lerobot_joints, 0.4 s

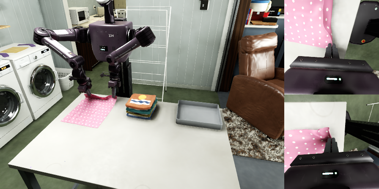R joints 102 28 -122 113 -64 20 82, 326 -107 846, -35 1 -94, -94 1 35, 2. L joints 107 21 -127 134 -56 -18 105, 306 75 840, 16 -7 -99, -99 0 -16, 2. Torso joints 705. Base. Camera 1370 522 1513, -84 -19 -51, -21 98 -1
{"right_j1.pos": 102.4, "right_j2.pos": 28.1, "right_j3.pos": -122.3, "right_j4.pos": 113.0, "right_j5.pos": -63.9, "right_j6.pos": 20.4, "right_j7.pos": 81.9, "right_grip.pos": 2, "left_j1.pos": 106.9, "left_j2.pos": 21.2, "left_j3.pos": -126.6, "left_j4.pos": 134.2, "left_j5.pos": -55.7, "left_j6.pos": -18.3, "left_j7.pos": 104.6, "left_grip.pos": 2, "t1.pos": 705.2, "forward.pos": 0.0, "left.pos": 0.0, "turn_left.pos": 0.0}

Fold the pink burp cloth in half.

{"right_j1.pos": 103.6, "right_j2.pos": 33.0, "right_j3.pos": -122.0, "right_j4.pos": 123.7, "right_j5.pos": -61.7, "right_j6.pos": 7.6, "right_j7.pos": 88.5, "right_grip.pos": 3, "left_j1.pos": 107.5, "left_j2.pos": 22.6, "left_j3.pos": -125.7, "left_j4.pos": 132.3, "left_j5.pos": -55.6, "left_j6.pos": -11.8, "left_j7.pos": 100.8, "left_grip.pos": 3, "t1.pos": 705.2, "forward.pos": 0.0, "left.pos": 0.1, "turn_left.pos": 0.0}
